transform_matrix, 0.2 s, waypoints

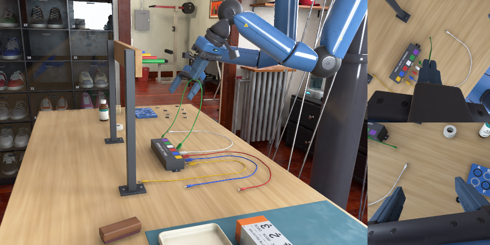R 466 -285 131, 61 26 -75, 50 -86 11, 94. L 507 -16 251, 35 -34 -87, -89 -41 -19, 1. Base. Camera 877 984 407, -31 -91 -29, -95 31 3
right matrix: 0.613 0.497 0.615 0.466 0.439 -0.861 0.257 -0.285 0.657 0.112 -0.746 0.131; gripper: 0.094
left matrix: 0.292 -0.891 0.346 0.507 -0.847 -0.409 -0.339 -0.016 0.444 -0.194 -0.875 0.251; gripper: 0.001
base: 0.000 0.000 0.000

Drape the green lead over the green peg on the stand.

right matrix: 0.613 0.497 0.614 0.465 0.439 -0.861 0.257 -0.285 0.657 0.112 -0.746 0.131
left matrix: 0.289 -0.892 0.349 0.534 -0.851 -0.406 -0.334 0.012 0.439 -0.200 -0.876 0.288; gripper: 0.000
